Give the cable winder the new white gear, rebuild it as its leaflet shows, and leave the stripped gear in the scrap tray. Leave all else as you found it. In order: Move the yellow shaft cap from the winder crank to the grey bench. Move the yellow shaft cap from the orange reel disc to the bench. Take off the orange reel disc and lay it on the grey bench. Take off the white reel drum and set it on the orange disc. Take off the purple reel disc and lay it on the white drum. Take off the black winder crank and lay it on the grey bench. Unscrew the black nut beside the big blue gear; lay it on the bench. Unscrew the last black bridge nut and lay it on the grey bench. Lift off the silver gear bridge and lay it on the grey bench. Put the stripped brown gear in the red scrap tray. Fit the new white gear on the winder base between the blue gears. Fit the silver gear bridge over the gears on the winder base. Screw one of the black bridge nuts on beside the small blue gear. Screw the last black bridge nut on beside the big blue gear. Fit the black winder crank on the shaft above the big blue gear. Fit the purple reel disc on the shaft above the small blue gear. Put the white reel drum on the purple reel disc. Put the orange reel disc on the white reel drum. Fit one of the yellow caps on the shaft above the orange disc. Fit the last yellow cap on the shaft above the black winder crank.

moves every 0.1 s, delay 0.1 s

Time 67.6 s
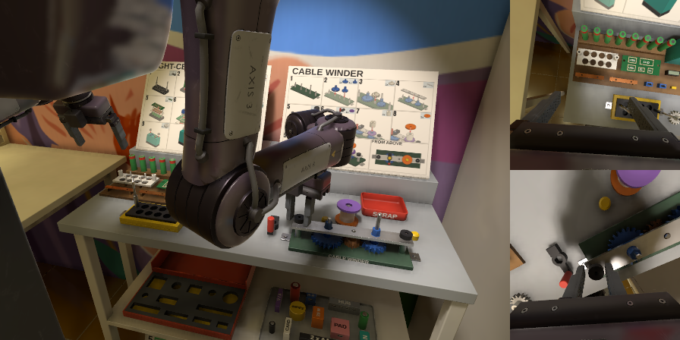C526 R526602397500600500582500443032e492544325 L405572433506594534598500483110e384542328

R500498499500519500500
R499499499500534500500
R499500499500548500500
R500500499500555500500
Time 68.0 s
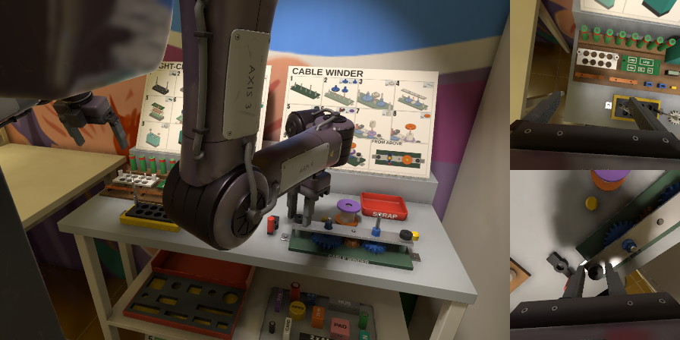C526 R527602397500600500562500421032e491544323 L405571433506594534598500483110e384541328

R500499499501557500500
R500499499501558500500
R500499499500558499500
R500499499500558500500
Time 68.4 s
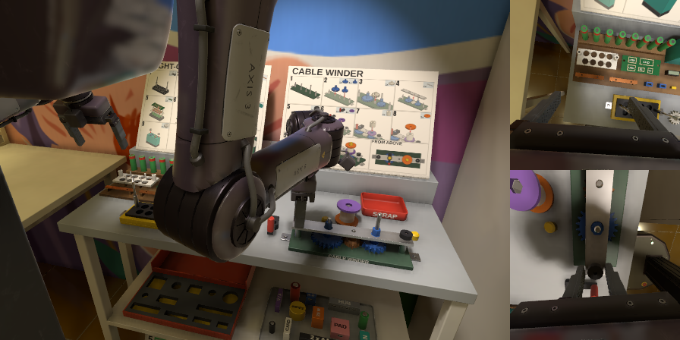C526 R527602397500600500479500402032e491543318 L405572433506594534598500483110e384541328

R500500499500558500500
R499500500500558500500
R500500499500558500500
R500499499500558500500
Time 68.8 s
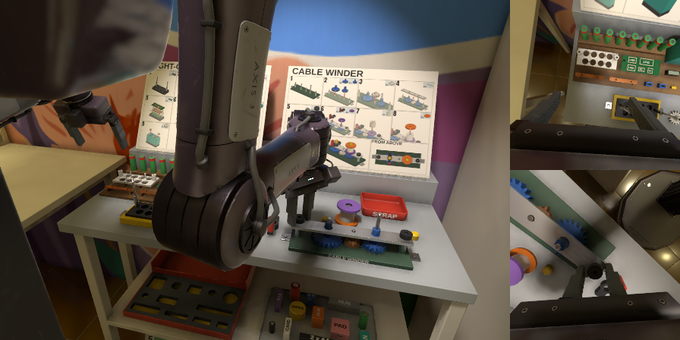C526 R527602397500600500410500456032e492543314 L405572433506594534598500483110e384541328

R500499499500557500500
R500499499500558500500
R500500500500558500500
R500500500500558500500
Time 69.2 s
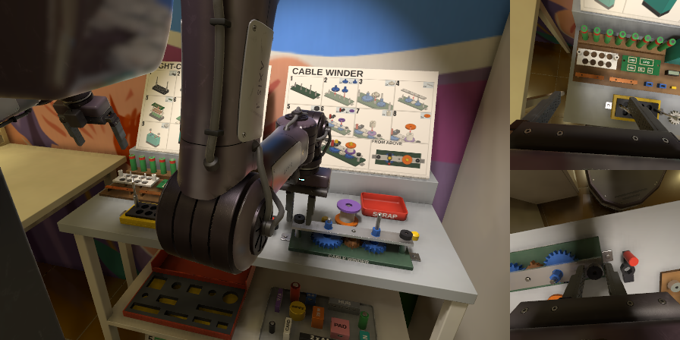C526 R527602397500600500409500542032e493542313 L405571433506594534598500483110e384541328

R500499499500558500500
R500499499500557500500
R500500499500557500500
R500500499500558500500
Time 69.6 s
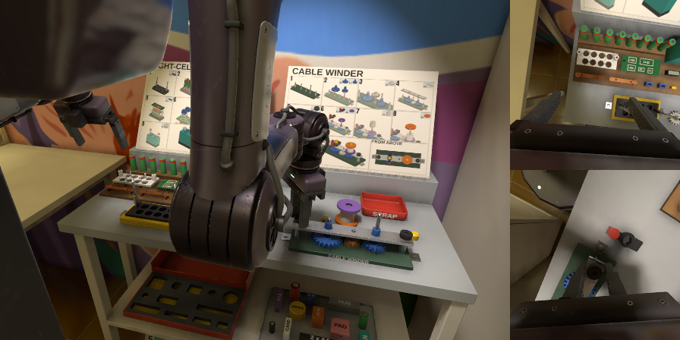C526 R527602397500600500476500597032e496543314 L405572433506594534598500483110e384541328

R500499499500558500500
R500499499500558500500
R499500499500558500500
R499499499500558500500
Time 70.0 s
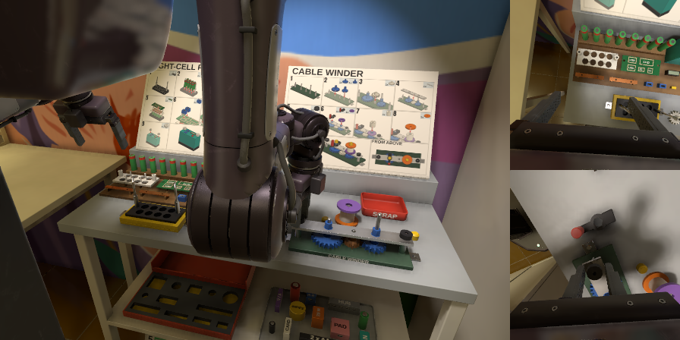C526 R527602397500600500561500579032e499543317 L405572433506594534598500483110e384541328

R500499499499558500500e509501510
R500499499500557500500e504500506
R500500499500557500500e500500501
R500500499500552500500e500500500
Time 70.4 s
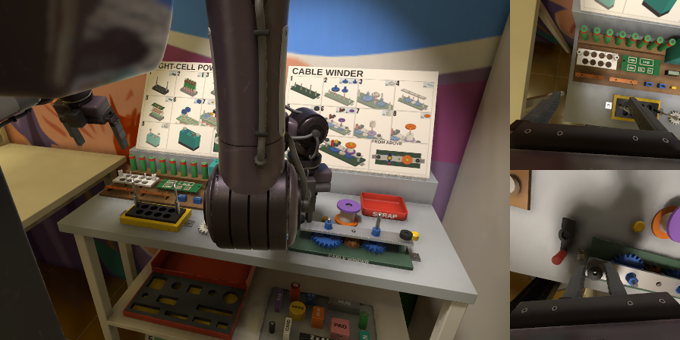C526 R527602397500600500600500502032e502544321 L405571433506594534598500483110e384541328

R500499499500540500500
R500499499500525500500
R500500499500510500500
hold
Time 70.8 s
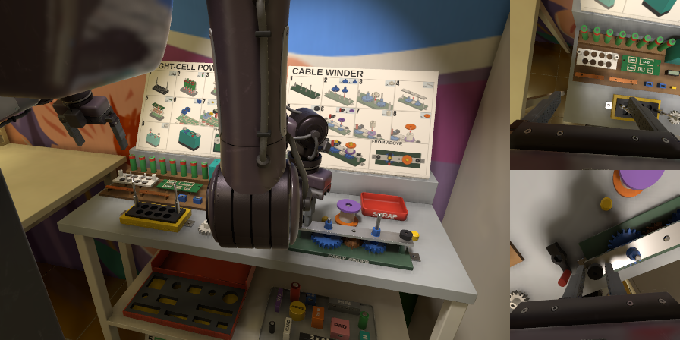C526 R527602397500600500582500443032e502544321 L405572433506594534598500483110e384541328

hold
hold
R500499500500500500468
hold
hold
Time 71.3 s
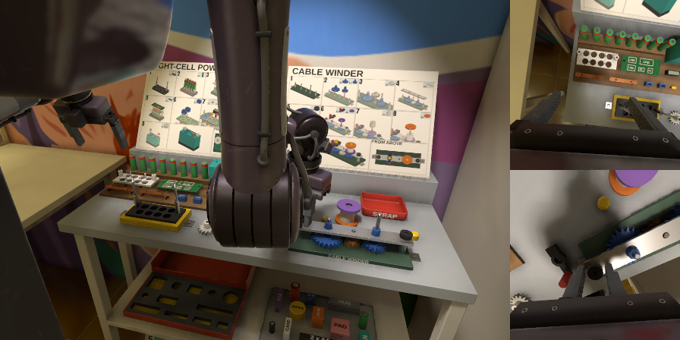C526 R527602397500600500581500442032e503544322 L405571433506594534598500483110e384541328

hold
hold
hold
hold
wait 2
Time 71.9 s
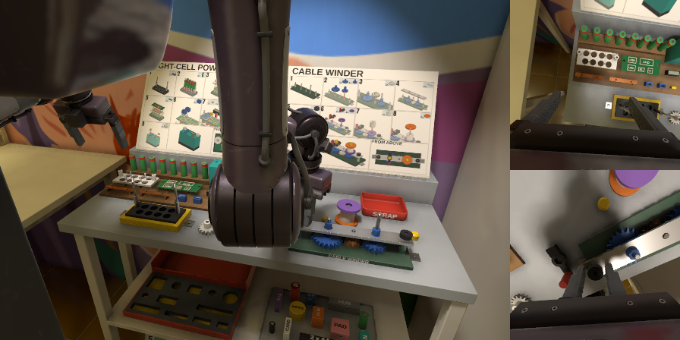C526 R527602397500600500581500442027e503544322 L405572433506594534598500483110e384541328

hold
R499500499500493500500
R499500499500482500500
R499500499500469500500
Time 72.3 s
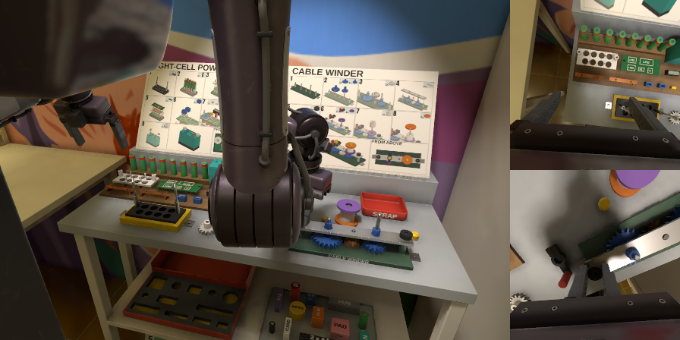C526 R527602397500600500584500446022e503544321 L405571433506594534598500483110e384541328

R499500499500455500500
R499500499500447500500
R499500499500445500500
R500500499500445500500
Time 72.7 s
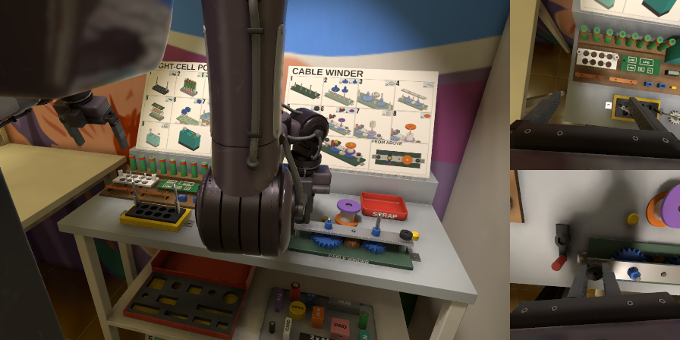C526 R527602397500600500600500506022e500543318 L405571433506594534598500483110e384541328

R500500499500445500500
R500500499500446500500
R500500499500445500500
R500500499500445500500
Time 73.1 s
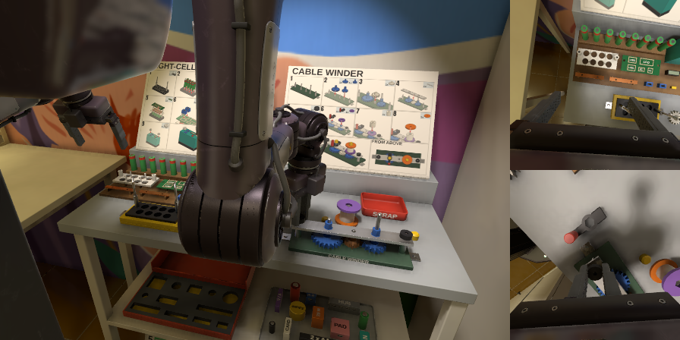C526 R526602397500600500562500579022e497543315 L405572433506594534598500483110e384541328

R501500500500445500500
R501500500500445500500
R501500500500445500500
R501500500500445500500
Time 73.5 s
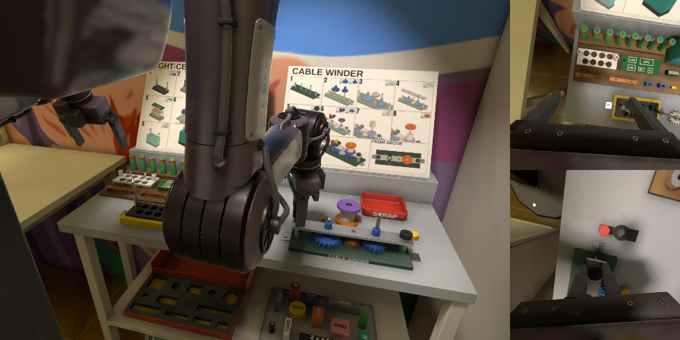C526 R526602397500600500481500598022e494542313 L405571433506594534598500483110e384541328

R501500500500446500500
R500500501500446500500
R500500501501445500500
R500500501501445500500
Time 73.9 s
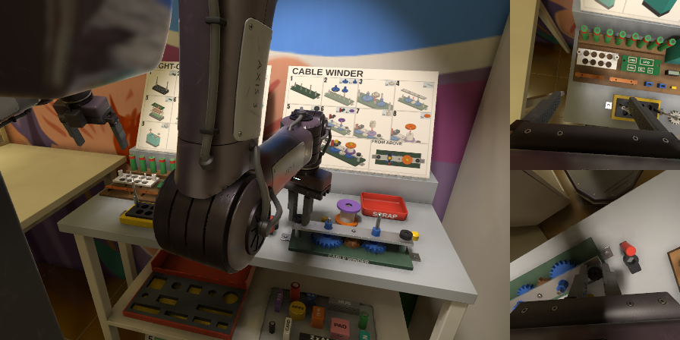C526 R527602397500600500414500551022e492542314 L405572433506594534598500483110e384541329

R500500501500445500500
R500500501500445500500e499502512
R500500501501445500500
R499500501501445500500
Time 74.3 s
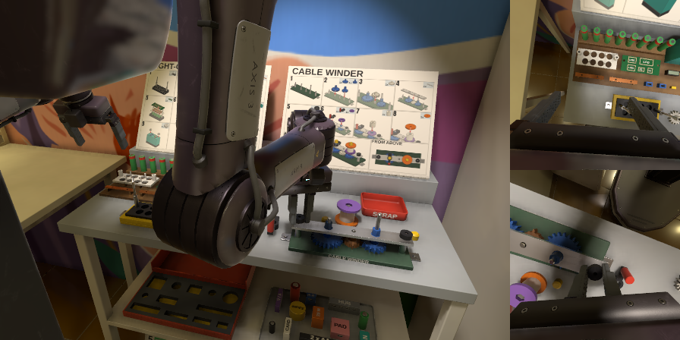C526 R527602397500600500405500469022e491543317 L405571433506594534598500483110e384541329

R499500501500445500500
R499500501500445500500
R499500501501446500500
R499500500500445500500
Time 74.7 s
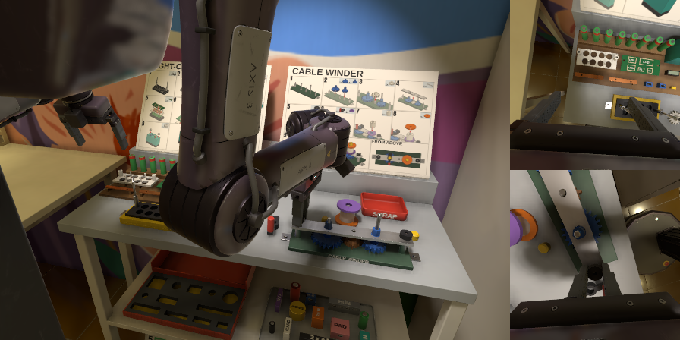C526 R527602397500600500461500408022e492543322 L406571433506594534598500483110e384541328

R499500500500445500500e501501507
R499500500500445500500e501500500
R499500500500445500500e502500500
R499500499500445500500e501500501
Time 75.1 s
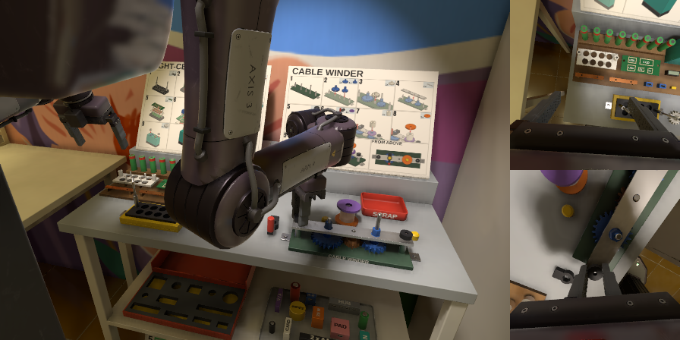C526 R527602397500600500544500410022e492544324 L405572433506594534598500483110e384541328

R499500499500445500500e500500502
R499500499500452500500e500500501
R499501499500463500500e501500500
R500500499500477500500e500499500
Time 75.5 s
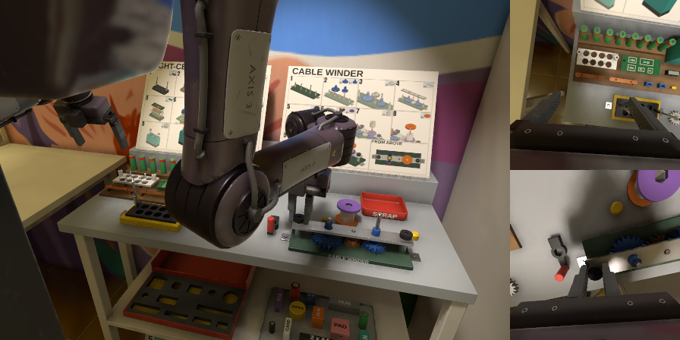C526 R527602397500600500595500470022e492544325 L405572433506594534598500483110e384541328

R500498499500490500500
R500497499
hold
hold
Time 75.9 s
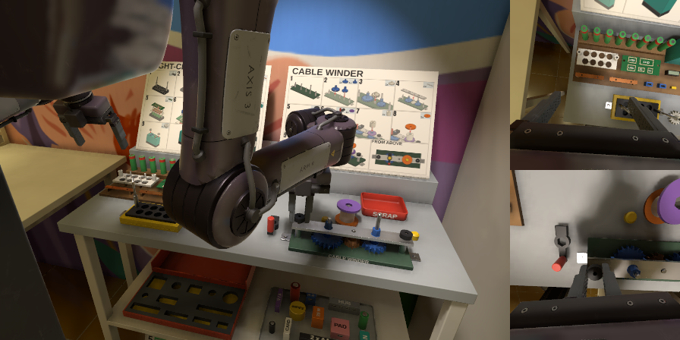C526 R527601397500600500600500491022e491544325 L405572433506594534598500483110e384541328

hold
R500495499
R500492500500501500500
R499492500500503500500
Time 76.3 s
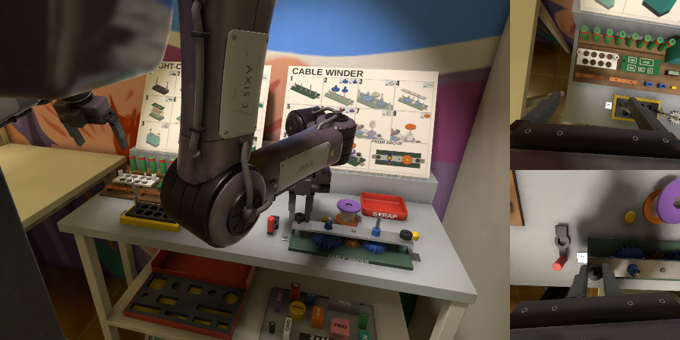C526 R527600397500600500600500491022e490544325 L405571433506594534598500483110e384541328

R499495500500507500500e496499500
R500498502500519500500e502500494
R501499504500533500500
R501499506500544500500
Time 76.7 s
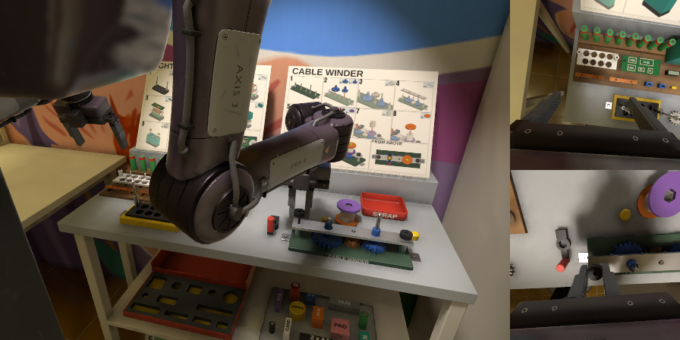C526 R527598398500600500597500476022e488543325 L405572433506594534598500483110e384541328

R501499508501550500500
R500499508501551500500
R500499507500552500500
R501499507500552500500
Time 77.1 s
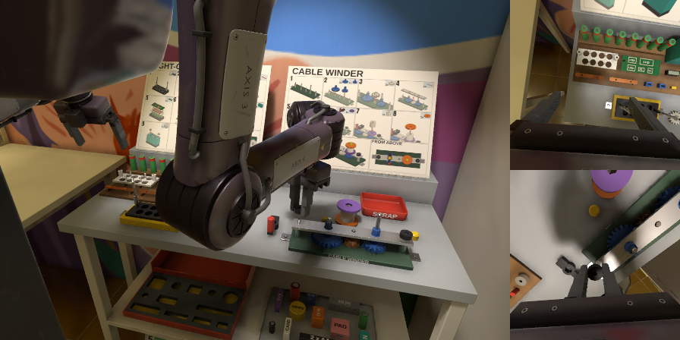C526 R527598401500600500556500417022e490544323 L405572433506594534598500483110e384541328

R501500508500552500500
R501500508500552499500
R501499508500552499500
R500499507500552500500
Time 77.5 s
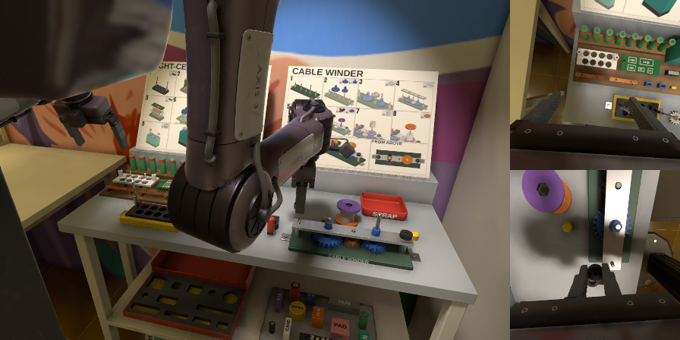C526 R528598405500600500478500402022e494544323 L405572433506594534598500483110e384541328

R500499507501552500500
R500501508501552500500
R501502508500551500500
R501501507500552500500
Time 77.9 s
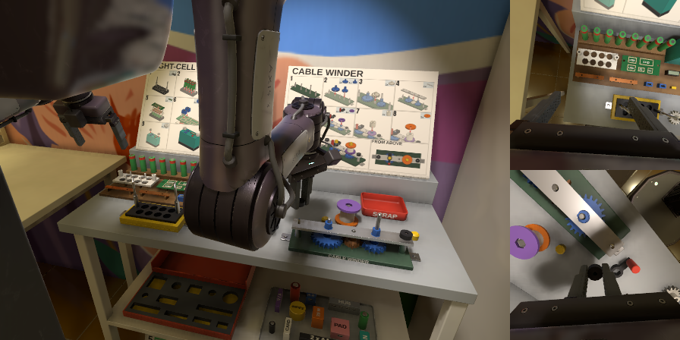C526 R528599409500600500414500448022e497544323 L405572433506594534598500483110e384541328

R500500507500552500500
R500499508500552500500
R500499507500552500500
R501499507500552500500
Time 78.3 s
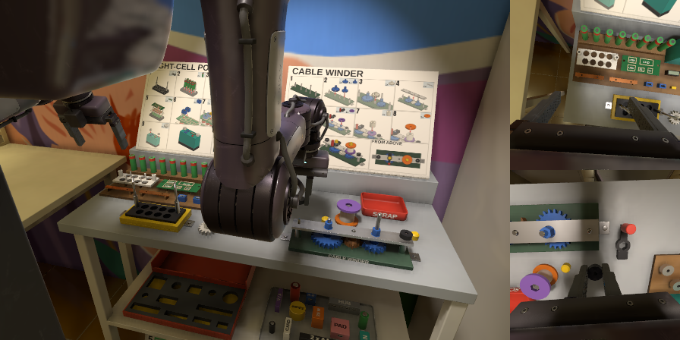C526 R529599413500600500404500527022e501544327 L405572433506594534598500483110e384541328

R501501507500552500500
R501507508500549500500
R500515507500545500500
R500523505501534500500
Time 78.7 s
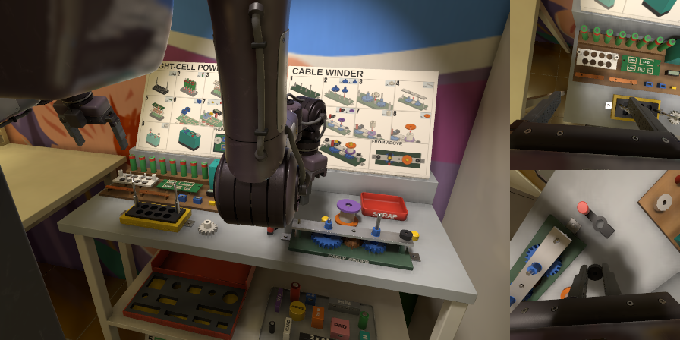C526 R529601416500600500451500587022e503544333 L405571433506594534598500483110e384541328

R500527503501522499500
R499523501500512500500
R499517499500504500500
R500510499
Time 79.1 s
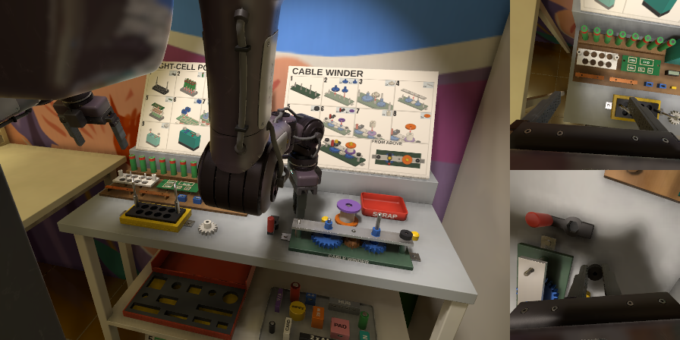C526 R529611418500600500487500599022e497544339 L405572433506594534598500483110e384541328

R501504499
R500501499
hold
hold
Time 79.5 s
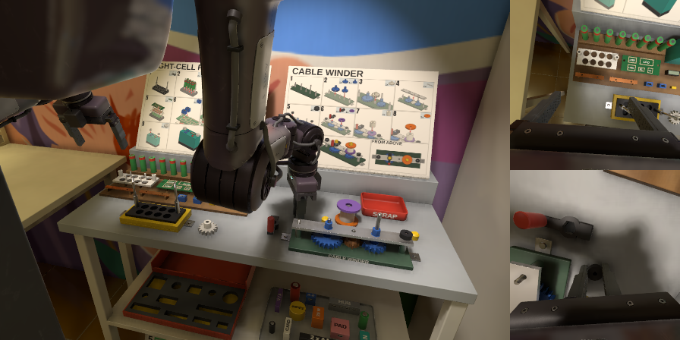C526 R529614418500600500488500599022e495544340 L405572433506594534598500483110e384541328

R499500499500500500514
hold
hold
R500500499
hold
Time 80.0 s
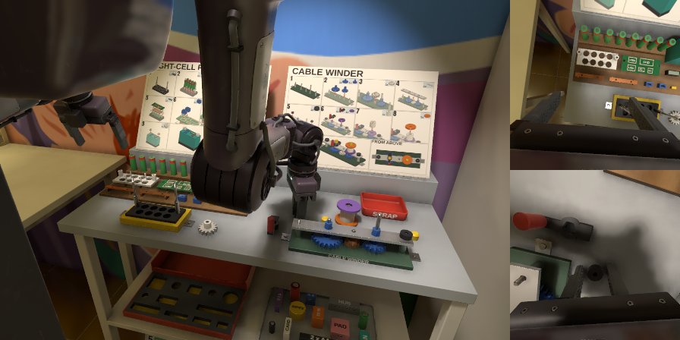C526 R529615418500600500488500599036e495544340 L405572433506594534598500483110e384541328

hold
R500498499
R500495499
R500488499
R500479499
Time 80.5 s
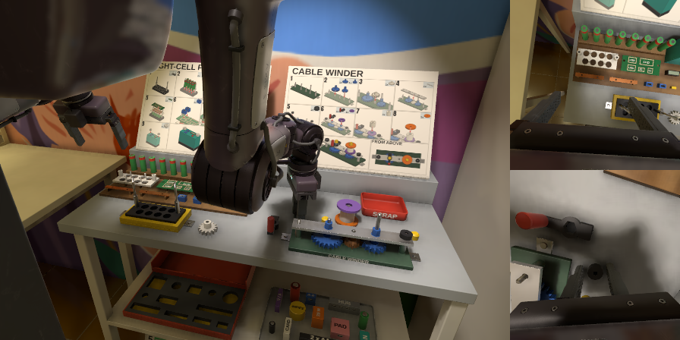C526 R529613418500600500488500599036e495544339 L405572433506594534598500483110e384541328

R502470498500504500500
R506465496500509500500
R512470492500520500500
R520482487500535500500
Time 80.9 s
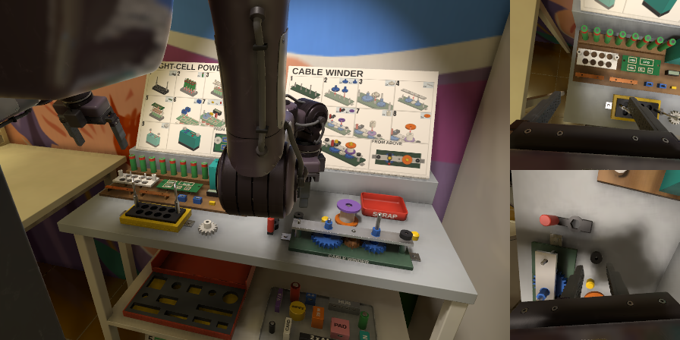C526 R531600417501600501499499600036e503544336 L405572433506594534598500483110e384541328

R526492483500545501500
R530497482500549501500
R531499481499551500500
R530499481499551500500e507498499
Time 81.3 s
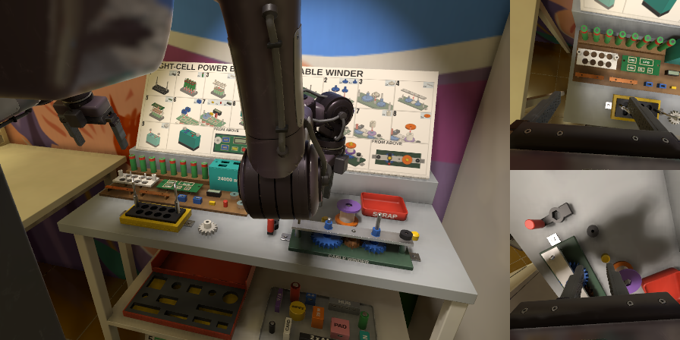C526 R543597409500600501563500578036e510544334 L405572433506594534598500483110e384541328

R530499481500551500500e501499497
R530500481500551500500e501500498
R530500481500551499500e503500499
R530499481499551499500e503500499
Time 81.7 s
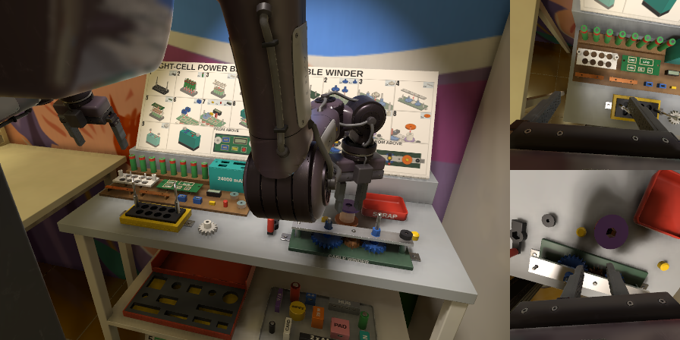C526 R556597401499600500600501509036e512543333 L405572433506594534598500483110e384541328

R530499481500551500500e504499502
R530500481500552500500e505499505
R530499482500551500500e506499505
R529499482500550499500e507498506
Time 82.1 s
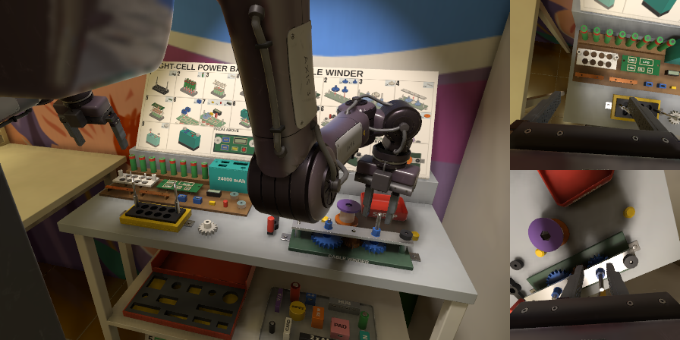C526 R570597392499600500576501435036e513543334 L406571433506594534598500483110e384541328

R526499483500545499500e508498506
R520499486499536500500e509497506
R513500491499524500500e507497506
R507501495500512499500e503499506
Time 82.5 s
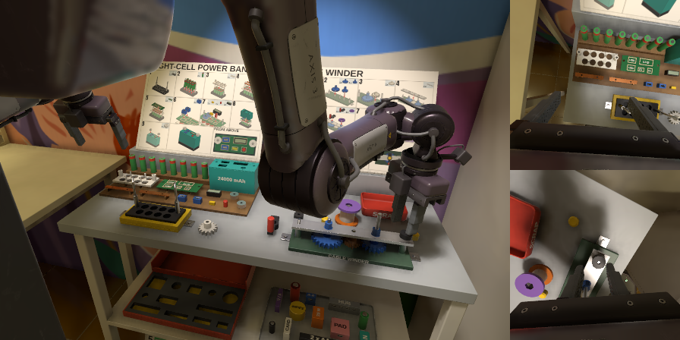C526 R580597385499600500524500403036e517542336 L406571433506594534598500483110e384541328

R502505498500504499500e496500508
R500510499500501500500
R498512499
R498508500
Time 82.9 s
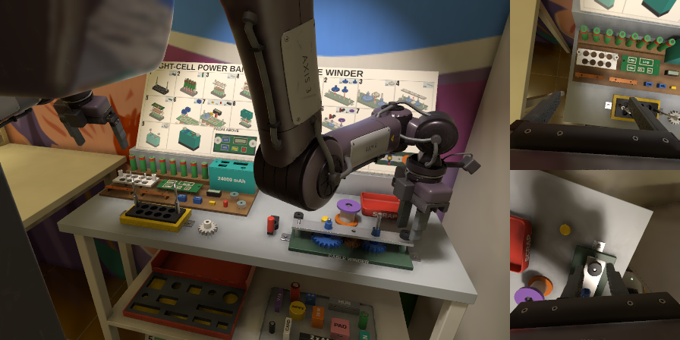C526 R581600384499600500516500401036e515542340 L406571433506594534598500483110e384541328

R499503500
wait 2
R499499499
hold
R499499499500500500464
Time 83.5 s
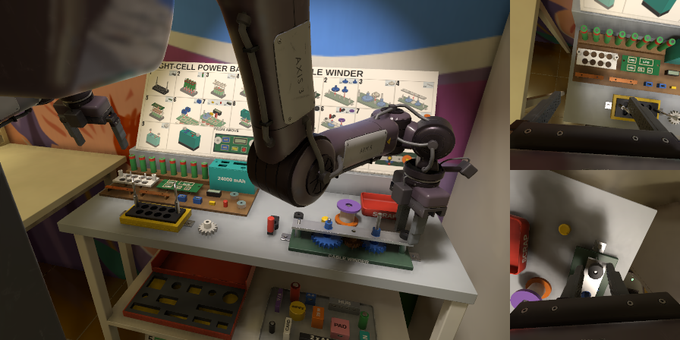C526 R581602385500600500517500401036e513542342 L406571433506594534598500483110e384541328

hold
hold
hold
hold
hold
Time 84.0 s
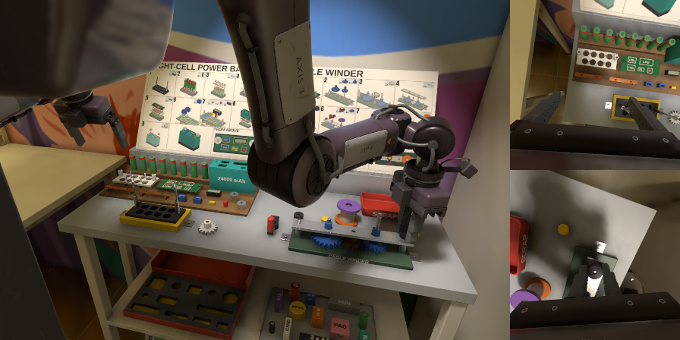C526 R581602384500600500517500401022e513542342 L406571433506594534598500483110e384541328

R499499500500493499500
R499499500500481499500
R500499500500467500500
R500499500500453500500
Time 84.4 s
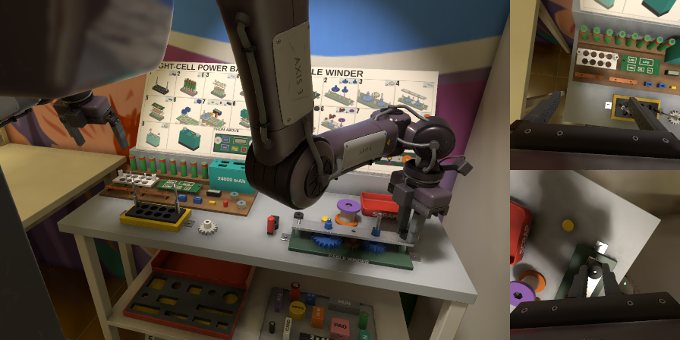C526 R581602384500600500536500407022e513542341 L406571433506594534598500483110e384541328

R500499500500444500500
R499499500500442500500
R499499500500442500500
R500499500500442500500
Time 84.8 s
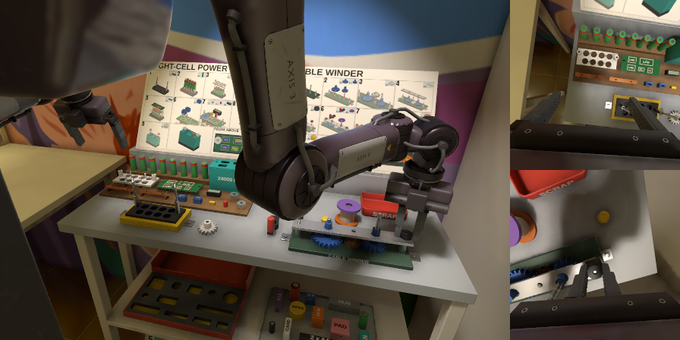C526 R581602385500600500594500465022e510543337 L406571433506594534598500483110e384541328

R500499500500442500500
R500499500500442500500
R500499500500442500500
R500499500500442500500
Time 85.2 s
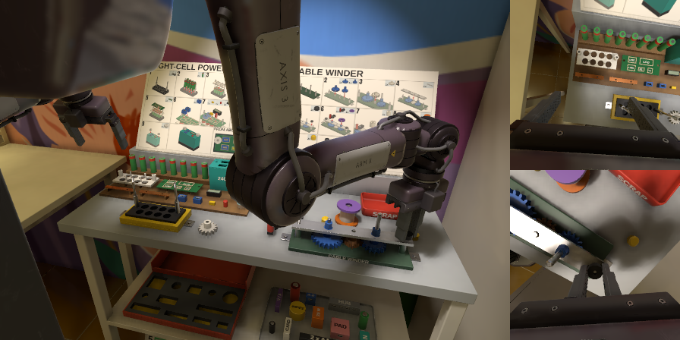C526 R581602385500600500585500552022e507544335 L406571433506594534598500483110e384541328

R500499500500443500500
R500499500500443500500
R500499500500442500500
R500499500500442500500
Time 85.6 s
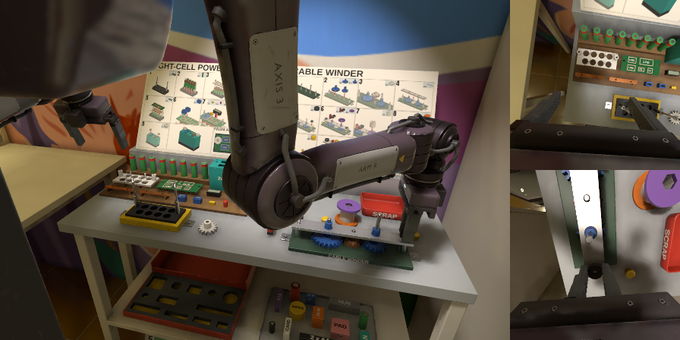C526 R581602384500600500513500599022e506544334 L406571433506594534598500483110e384541328

R500499500500442500500
R500499500500442500500
R500499500500442500500
R500500500500442500500
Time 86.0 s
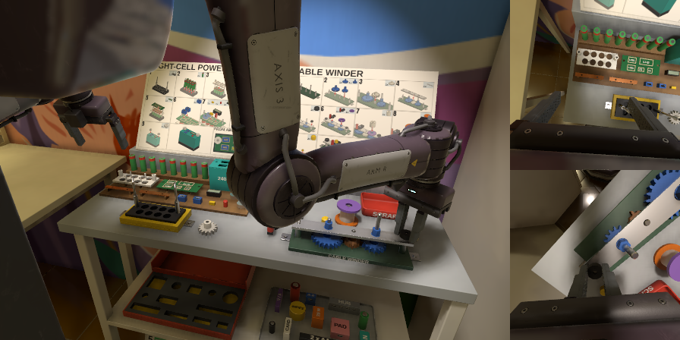C526 R581602384500600500430500572022e507544335 L406571433506594534598500483110e384541328

R500500500500442500500e514498505
R500500500500443500500
R500500500500443500500
R500500500500442500500
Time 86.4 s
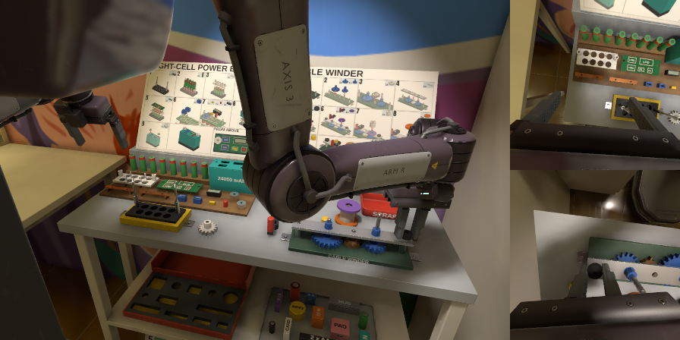C526 R581602384500600500400500491022e512543336 L406571433506594534598500483110e384541328

R500500500500442500500
R500500500500442499500e508498499
R500500500500442499500e501500499
R499500500500443500500e501500499
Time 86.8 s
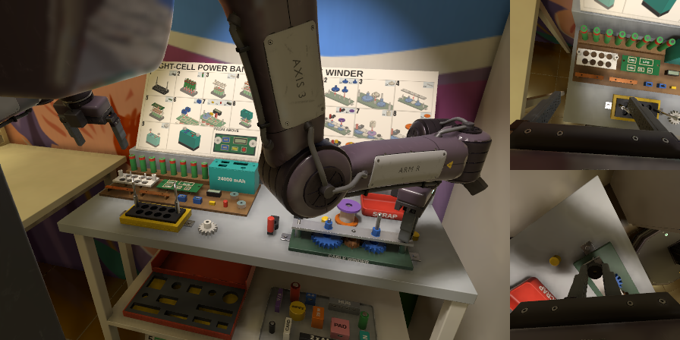C526 R581602384500600500446500416022e517542337 L406571433506594534598500483110e384541328

R499500500500449500500e501499498
R499500500500460500500e500500498
R499500500500475500500
R499500500500490500500
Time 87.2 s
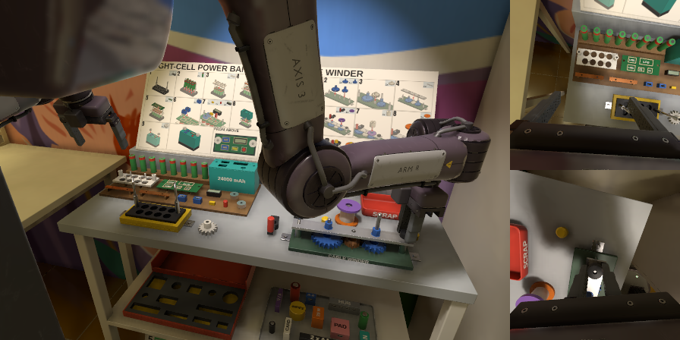C526 R581602385500600500512500401022e516542337 L406571433506594534598500483110e384541328

hold
hold
R499500500500501500510
hold
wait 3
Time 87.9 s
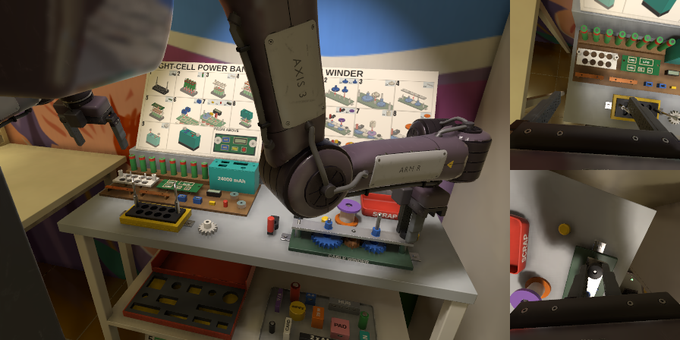C526 R581602385500600500517500401022e517542337 L406571433506594534598500483110e384541328

hold
R500499498500507500500
R499499498500519500500
R499499499500533499500
